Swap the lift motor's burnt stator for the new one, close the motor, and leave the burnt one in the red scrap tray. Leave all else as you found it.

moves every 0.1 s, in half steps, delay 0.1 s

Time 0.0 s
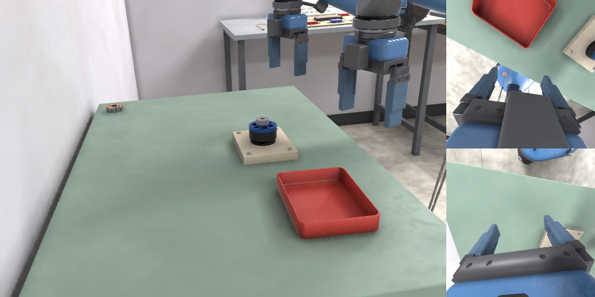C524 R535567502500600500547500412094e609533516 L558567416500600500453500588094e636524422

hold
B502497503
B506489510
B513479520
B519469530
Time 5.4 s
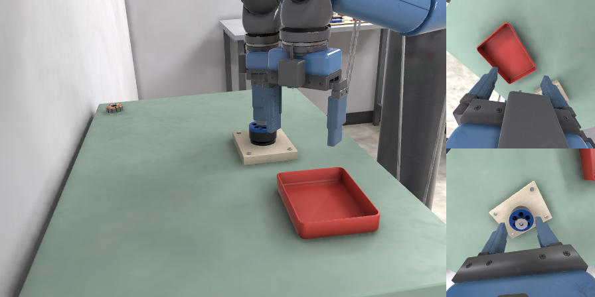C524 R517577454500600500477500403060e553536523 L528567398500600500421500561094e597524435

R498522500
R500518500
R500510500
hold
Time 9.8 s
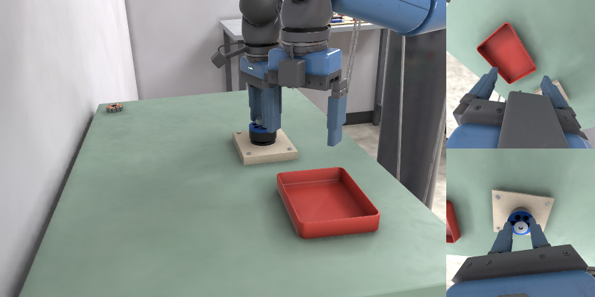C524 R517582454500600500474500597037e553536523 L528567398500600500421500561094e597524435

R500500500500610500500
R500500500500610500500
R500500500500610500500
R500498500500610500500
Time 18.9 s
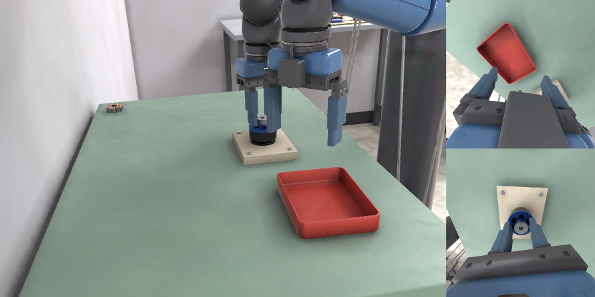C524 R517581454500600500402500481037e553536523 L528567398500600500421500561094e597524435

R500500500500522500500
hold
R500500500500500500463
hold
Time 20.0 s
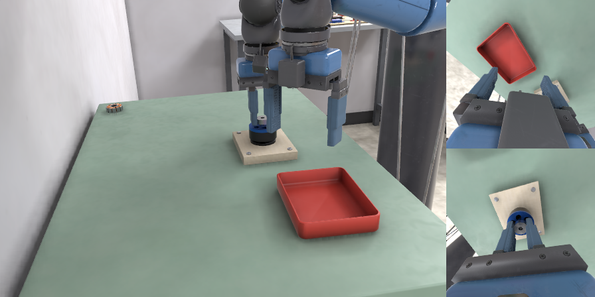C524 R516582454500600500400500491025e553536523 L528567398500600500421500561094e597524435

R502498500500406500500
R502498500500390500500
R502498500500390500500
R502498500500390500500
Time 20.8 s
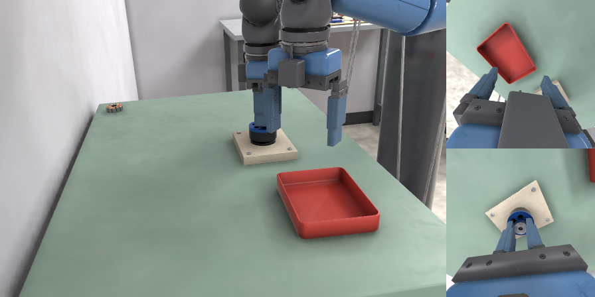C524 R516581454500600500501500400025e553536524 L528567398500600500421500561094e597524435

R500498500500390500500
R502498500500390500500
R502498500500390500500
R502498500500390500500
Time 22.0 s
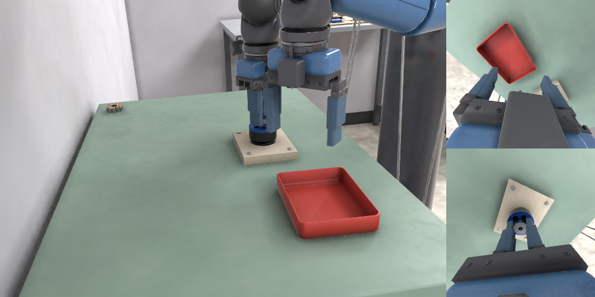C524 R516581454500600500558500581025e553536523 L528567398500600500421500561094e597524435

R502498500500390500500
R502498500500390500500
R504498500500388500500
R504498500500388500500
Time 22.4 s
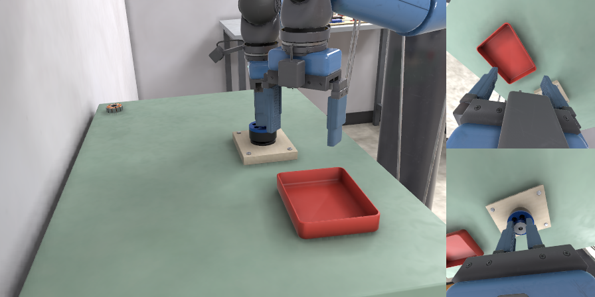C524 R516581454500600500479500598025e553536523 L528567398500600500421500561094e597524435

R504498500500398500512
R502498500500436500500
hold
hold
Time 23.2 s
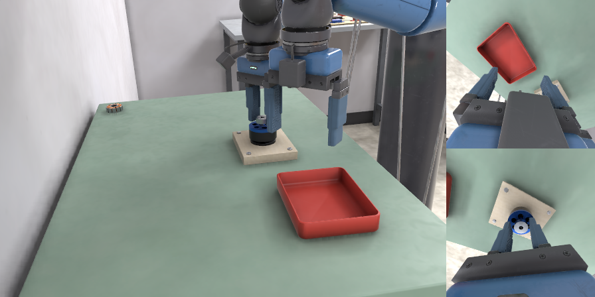C524 R517581454500600500427500569037e553536523 L528567398500600500421500561094e597524435

hold
R502500500500546500500
R502500500500592500500
R500500500500610500500
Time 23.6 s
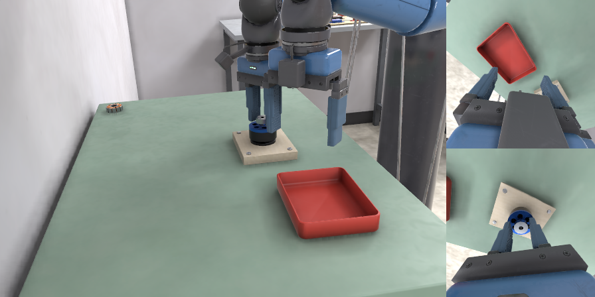C524 R517581454500600500446500584037e553536523 L528567398500600500421500561094e597524435

R500500500500610500500
R500498500500610500500
R500498502500610500500
R500500502500610500500
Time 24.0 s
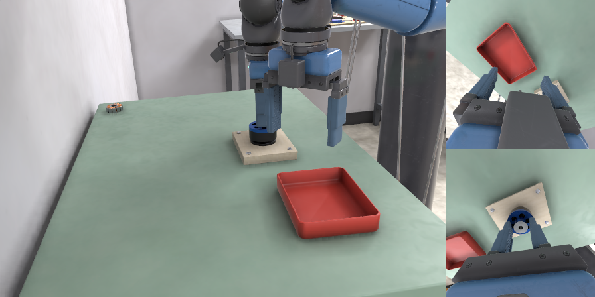C524 R517581454500600500526500597037e553536523 L528567398500600500421500561094e597524435

R500500500500610500500
R500500500500610500500
R500500500500610500500
R500500500500610500500
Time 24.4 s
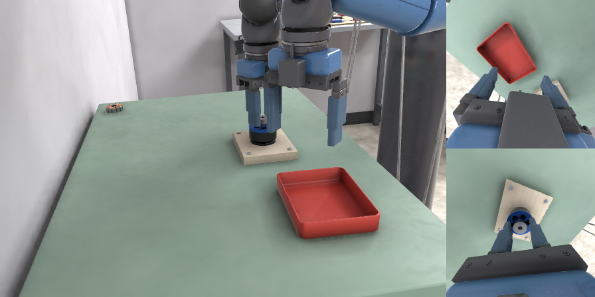C524 R517581454500600500589500546037e553536524 L528567398500600500421500561094e597524435

R500498500500610500500
R500498500500610500500
R500500500500610500500
R500500500500612500500
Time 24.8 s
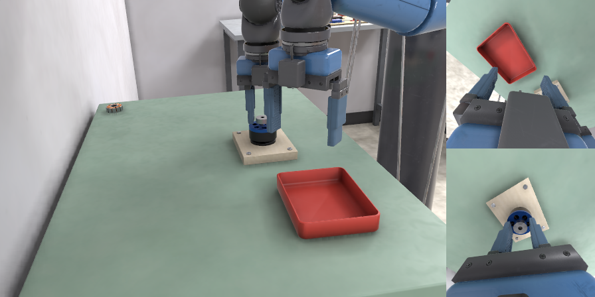C524 R517581454500600500594500465037e553536524 L528567398500600500421500561094e597524435

R500500500500610500500
R500498500500610500500
R500498500500610500500
R502500500500610500500
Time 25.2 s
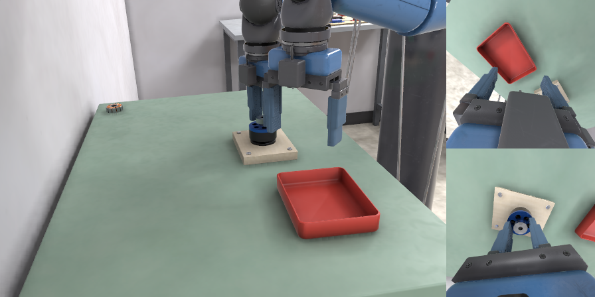C524 R516581454500600500537500407037e553536523 L528567398500600500421500561094e597524435

R502500500500610500500
R500500500500610500500
R500500500500610500500
R500500500500610500500
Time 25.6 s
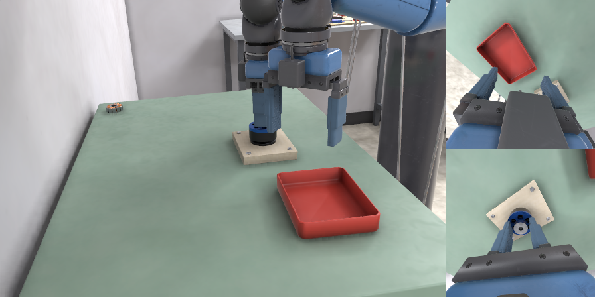C524 R517581454500600501456500410037e553536523 L528567398500600500421500561094e597524435

R500498500500610500500
R500498500500612500500
R500500500500604500500
R500500502500564502500
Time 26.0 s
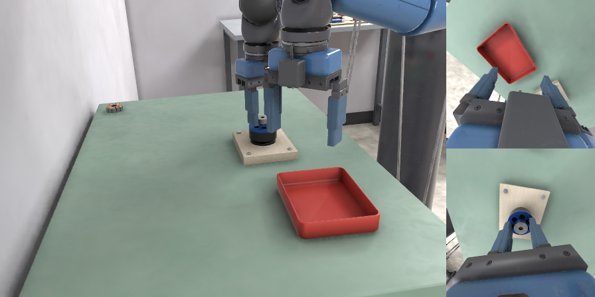C524 R517581454500600501404501472037e553536523 L528567398500600500421500561094e597524435

hold
R502500500500502500500
R500500500500500500463
hold
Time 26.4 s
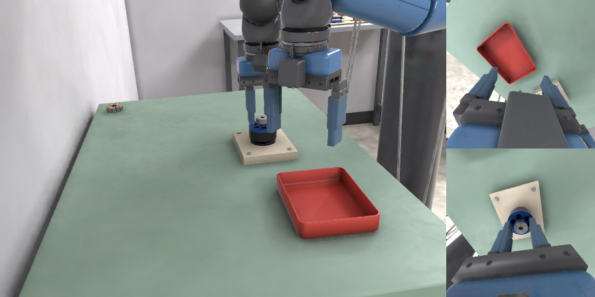C524 R517581454500600501400500491037e553536523 L528567398500600500421500561094e597524435

hold
hold
hold
hold
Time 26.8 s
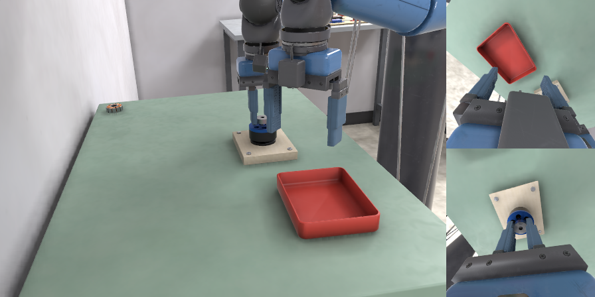C524 R516581454500600501400500491025e553536523 L528567398500600500421500561094e597524435

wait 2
R502498500500454500500
R502498500500408500500
R502498500500390498500
R502498500500388500500
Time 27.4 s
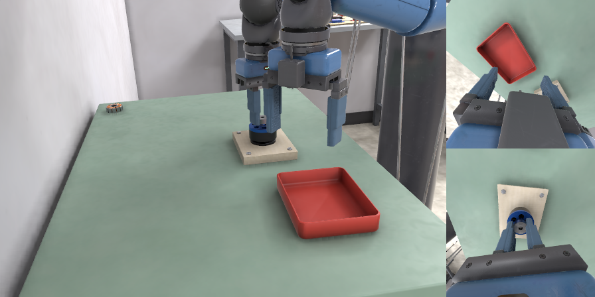C524 R516581454500600500420500440025e553536524 L528567398500600500421500561094e597524435

R502498500500390500500
R502498500500390498500
R502498500500390500500
R502498500500390500500
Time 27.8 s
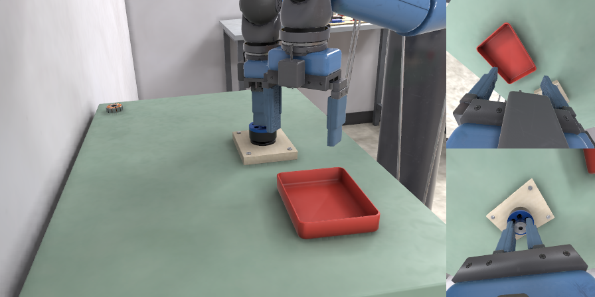C524 R516581454499600500491500400025e553536524 L528567398500600500421500561094e597524435

R502498500500390500500
R502498500500390500500
R502498500502390500500
R502498500502388500500
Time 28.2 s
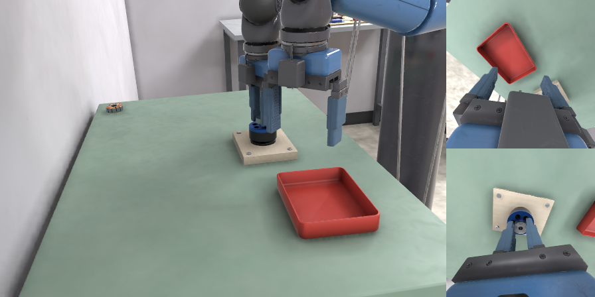C524 R516581454500600500567500426025e553536524 L528567398500600500421500561094e597524435

R502498500500390500500
R502498500500390500500
R502498500502390500500
R502498500500390500500
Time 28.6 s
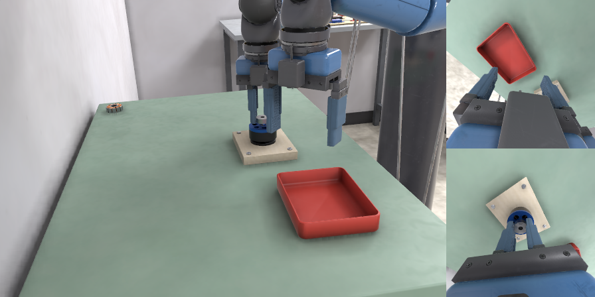C524 R516581454500600500600500501025e553536524 L528567398500600500421500561094e597524435

R502498500500390500500
R502498500500390502500
R502498500500388500500
R502498500500390500500
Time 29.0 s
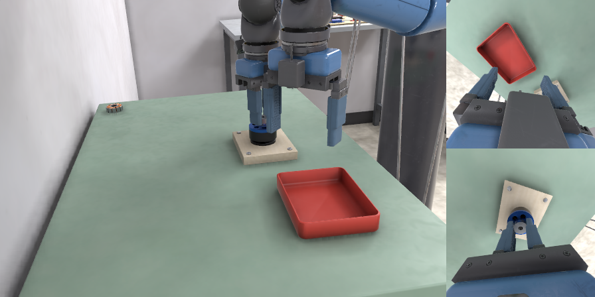C524 R516581454501600500566500575025e553536523 L528567398500600500421500561094e597524435

R502498500500390502500
R502498500500390500500
R502498500500390500500
R502498500500390500500
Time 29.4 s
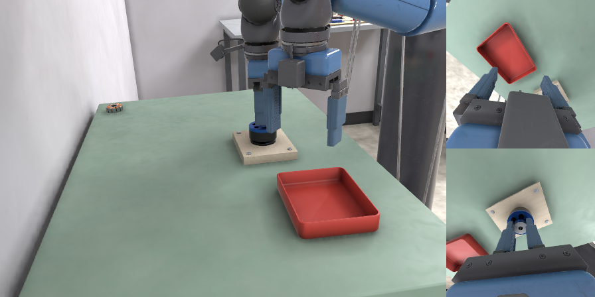C524 R516581454500600500490500599025e553536523 L528567398500600500421500561094e597524435

R502498500500390500500
R502498500500396500512
R502498500500436500500
R502498500500478500500
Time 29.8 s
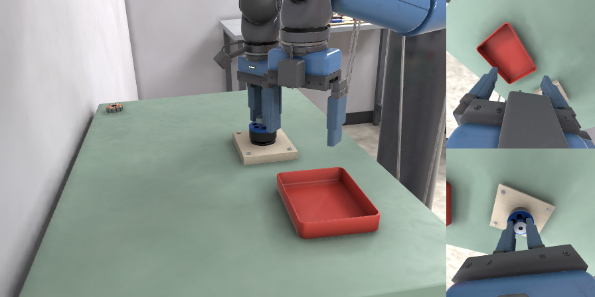C524 R516581454500600500429500570025e553536523 L528567398500600500421500561094e597524435

hold
R502500500500500500500
R500500500
hold
hold
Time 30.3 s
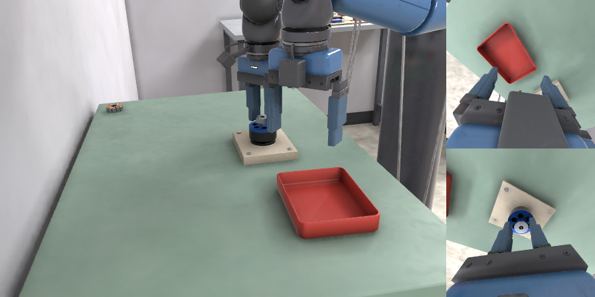C524 R517581454500600500427500569037e553536523 L528567398500600500421500561094e597524435

hold
hold
R500500500500546500500
R500500500500592500500
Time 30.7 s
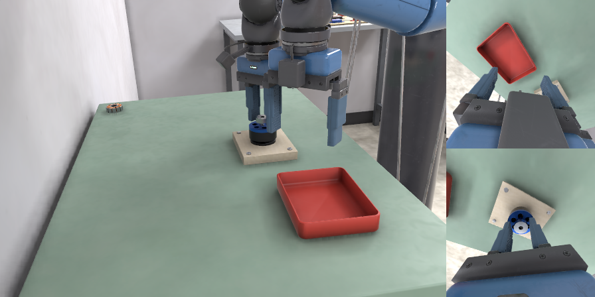C524 R517581454500600500431500572037e553536523 L528567398500600500421500561094e597524435

R500500500500608500500
R500500500500610500500
R500498500500612500500
R500498500500610500500
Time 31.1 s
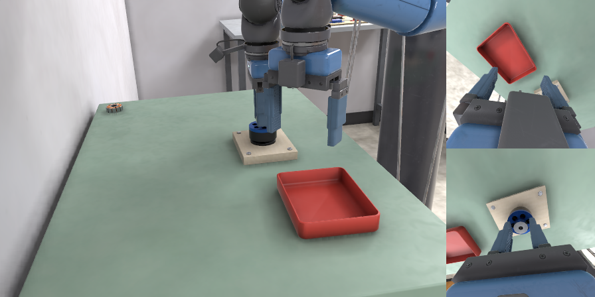C524 R517581454500600500516500599037e553536523 L528567398500600500421500561094e597524435

R500500500500610500500
R502500500500610500500
R502500500500610500500
R500500500500610500500
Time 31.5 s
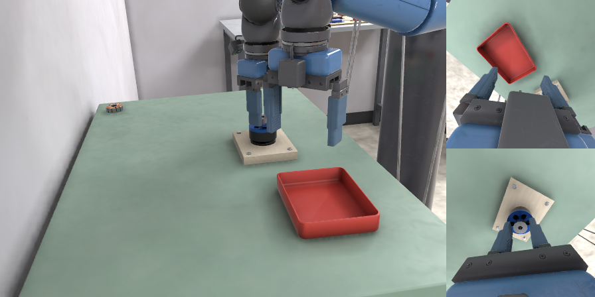C524 R517581454500600500584500555037e553536523 L528567398500600500421500561094e597524435

R500500502500610500500
R500498500500610500500
R500498500500610500500
R500500500500610500500
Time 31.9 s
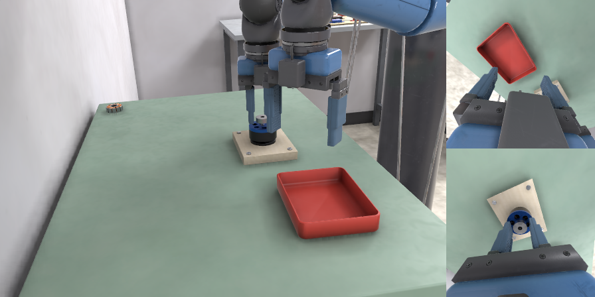C524 R517581454500600500597500475037e553536524 L528567398500600500421500561094e597524435

R500500500500610500500
R500500500500610500500
R500498500500610500500
R500498500500610500500
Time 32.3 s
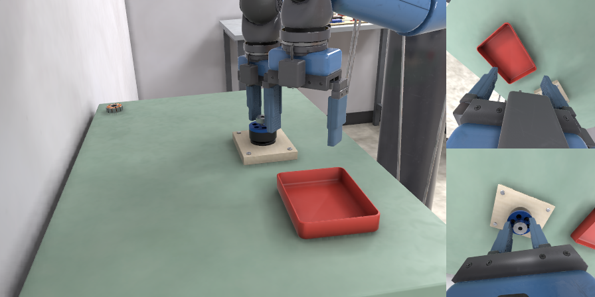C524 R517581454500600500546500411037e553536523 L528567398500600500421500561094e597524435

R500500500500610500500
R500500500500610500500
R500500500498610500500
R502500500500610500500
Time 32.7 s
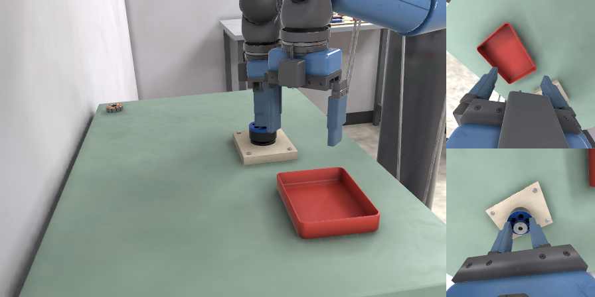C524 R516581454500600500465500406037e553536523 L528567398500600500421500561094e597524435

R502500502500610500500
R500498500500610500500
R500498500500612500500
R500500500500602500500
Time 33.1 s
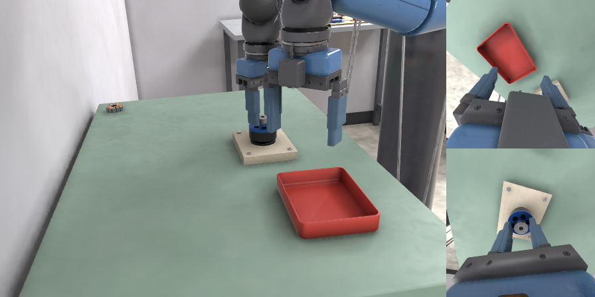C524 R517581454500600500407500463037e553536523 L528567398500600500421500561094e597524435

R500500500500564500500
hold
hold
R500500502500500500463
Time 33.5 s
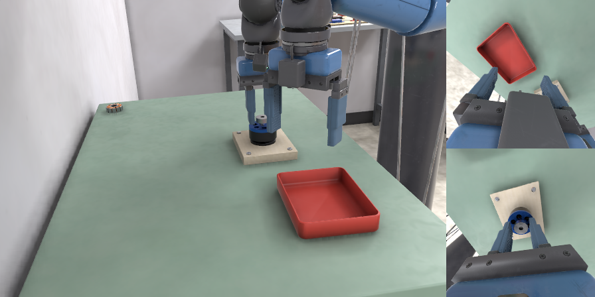C524 R517581454500600500400500490037e553536523 L528567398500600500421500561094e597524435

hold
hold
hold
hold
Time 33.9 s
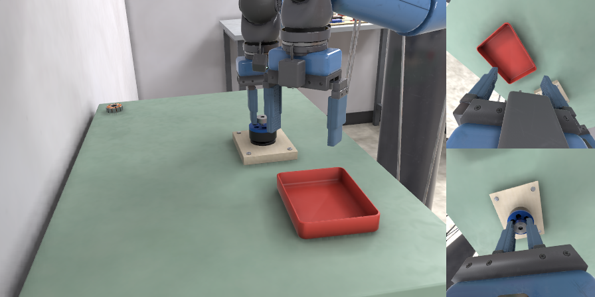C524 R516581454500600500400500491025e553536523 L528567398500600500421500561094e597524435

hold
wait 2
R502498500500454500500
R502498500500408500500
R502498500500390500500
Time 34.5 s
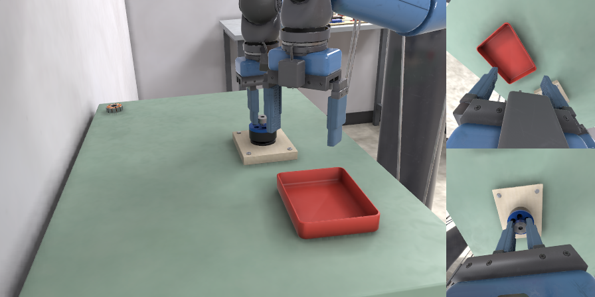C524 R516581454500600500409500458025e553536523 L528567398500600500421500561094e597524435

R502498500500390500500
R502498500500390500500
R502498500500390500500
R502498500500390500500
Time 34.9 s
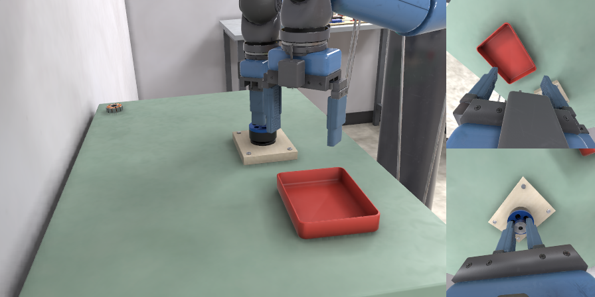C524 R516581454500600500470500405025e553536523 L528567398500600500421500561094e597524435

R502498500500388500500
R502498500500388500500
R502498500500390500500
R502498500500390500500
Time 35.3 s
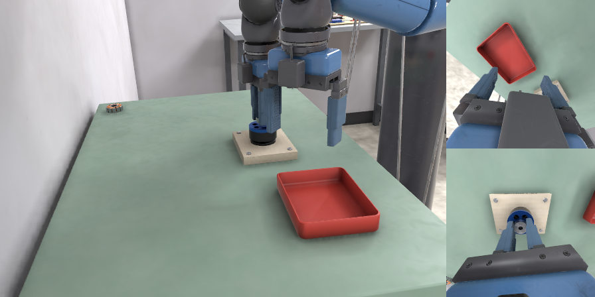C524 R516581454500600500551500414025e553536523 L528567398500600500421500561094e597524435

R502498500500390500500
R502498500500390500500
R502498500500390500500
R502498500500390500500
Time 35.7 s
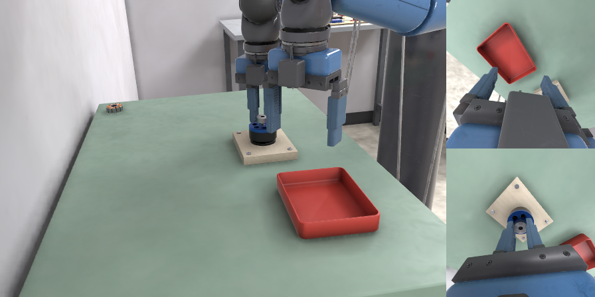C524 R516581454500600500598500480025e553536524 L528567398500600500421500561094e597524435

R502498500500390500500
R502498500500390500500
R502498500500388500500
R502498500500390500500
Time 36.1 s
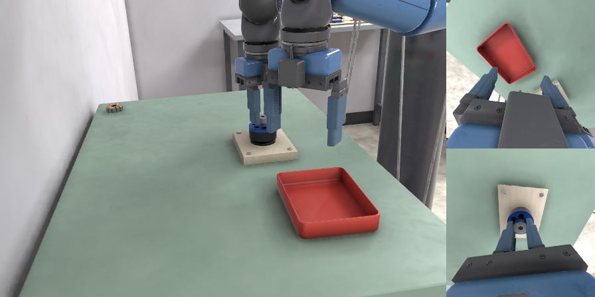C524 R516581454500600500581500559025e553536524 L528567398500600500421500561094e597524435

R502498500500390500500
R502498500500390500500
R502498500500390500500
R502498500500390500500
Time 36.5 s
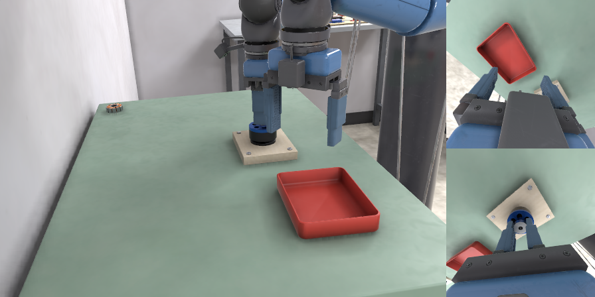C524 R517581454500600500510500599025e553536523 L528567398500600500421500561094e597524435

R500500500500390500500
R500500500500390500500
R500498500500396500500
R502494500500436500500
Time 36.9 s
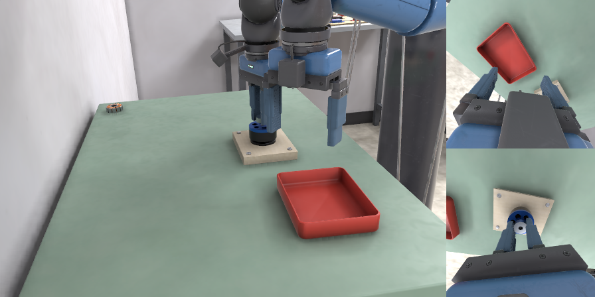C524 R517581454500600500435500576025e553536523 L528567398500600500421500561094e597524435

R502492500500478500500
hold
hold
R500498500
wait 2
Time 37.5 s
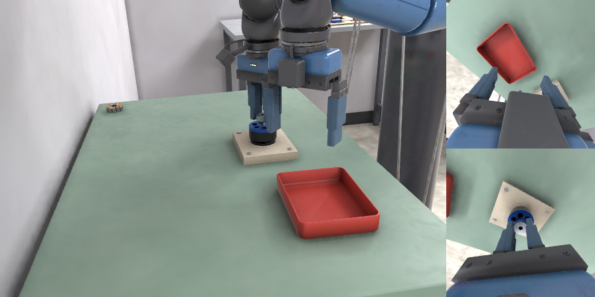C524 R517580454500600500428500569025e553536523 L528567398500600500421500561094e597524435

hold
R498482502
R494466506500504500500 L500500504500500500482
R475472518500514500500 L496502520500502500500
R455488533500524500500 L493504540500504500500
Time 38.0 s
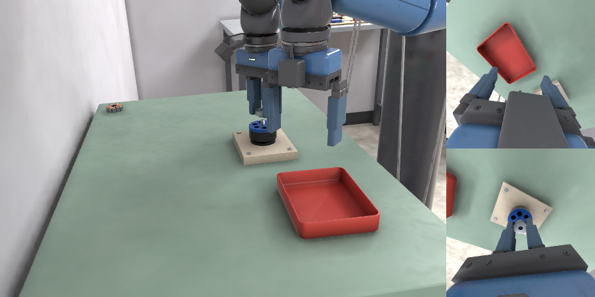C524 R515575455500600500430500571026e553536523 L528567399500600500421500561094e597524436

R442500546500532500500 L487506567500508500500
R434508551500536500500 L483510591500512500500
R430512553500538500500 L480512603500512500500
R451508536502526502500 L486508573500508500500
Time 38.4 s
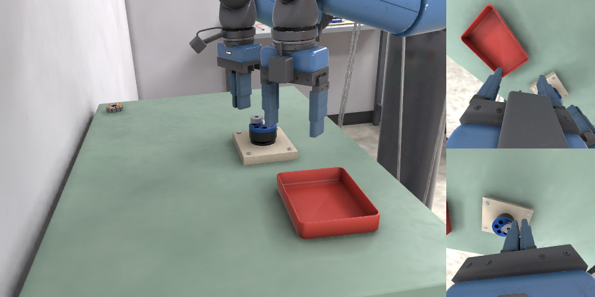C524 R502576464501600500449501586000e553536523 L525569415500600500425500567076e598526443

L496504528
hold
hold
R504500496500506500540 L500500498500500500500
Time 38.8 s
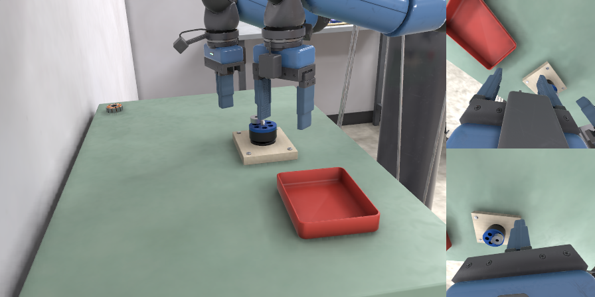C524 R498576467500600500456500590000e552536522 L523570421500600500427500568076e598526445

R506500496500514500540 L500498502
R510500495500522500540
R513500491500530502540
R517500489500534500540
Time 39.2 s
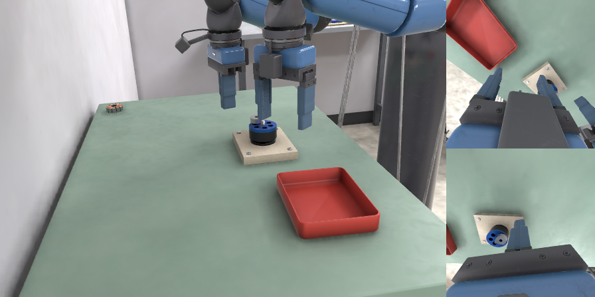C524 R499577466500600500468500595006e553536523 L523570422500600499427500568076e598526445

R519498487500536500529
R519498487500536500500
R519500487500536500500
R517500487498536500500
